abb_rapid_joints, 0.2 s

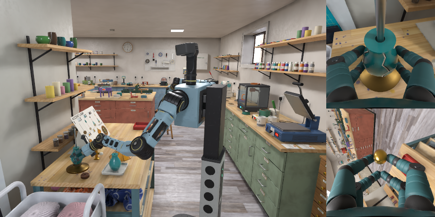R joints 75 107 -72 115 47 -62 -109, 457 -613 1147, 58 -57 -57, -34 47 -82, 19, tips 18 -18 131, 19 17 130, -19 6 127, -19 -6 127. L joints 18 38 -26 86 7 -40 133, 644 350 882, 82 13 -55, 15 -99 0, 52, tips 19 33 131, 19 -35 131, -19 -37 131, -19 36 131. Torso joints 751. Base. Camera -315 1232 1441, 40 -89 -21, -91 -41 1
T_ROB_R: MoveAbsJ [75.3,107.0,-71.8,115.2,47.3,-62.0,-109.2], vmax, fine, tool0;
T_ROB_R: g_MoveTo 19.1;
T_ROB_R: Set_thumb [17.9,-17.8,130.7];
T_ROB_R: Set_index [18.6,17.4,130.2];
T_ROB_R: Set_middle [-18.6,5.7,126.8];
T_ROB_R: Set_ring [-18.6,-5.7,127.0];
T_ROB_L: MoveAbsJ [18.4,38.3,-26.3,85.8,6.9,-40.1,133.3], vmax, fine, tool0;
T_ROB_L: g_MoveTo 52.5;
T_ROB_L: Set_thumb [18.8,33.4,130.6];
T_ROB_L: Set_index [18.6,-35.3,130.9];
T_ROB_L: Set_middle [-18.6,-37.3,130.9];
T_ROB_L: Set_ring [-18.6,36.0,130.9];
Set_torso [751.4];
Set_base [0.0,0.0,0.0];

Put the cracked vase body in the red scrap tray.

T_ROB_R: MoveAbsJ [75.3,107.1,-71.9,115.4,47.3,-61.9,-109.2], vmax, fine, tool0;
T_ROB_R: g_MoveTo 4.3;
T_ROB_R: Set_thumb [18.0,-3.8,125.7];
T_ROB_R: Set_index [19.6,-6.6,119.2];
T_ROB_R: Set_middle [-18.6,-4.3,121.5];
T_ROB_R: Set_ring [-18.6,5.0,121.7];
T_ROB_L: MoveAbsJ [19.7,42.0,-24.5,93.7,12.0,-47.3,131.4], vmax, fine, tool0;
T_ROB_L: g_MoveTo 37.5;
T_ROB_L: Set_thumb [18.6,22.5,128.6];
T_ROB_L: Set_index [18.6,-16.1,127.3];
T_ROB_L: Set_middle [-18.6,-16.0,127.3];
T_ROB_L: Set_ring [-18.6,15.0,127.2];
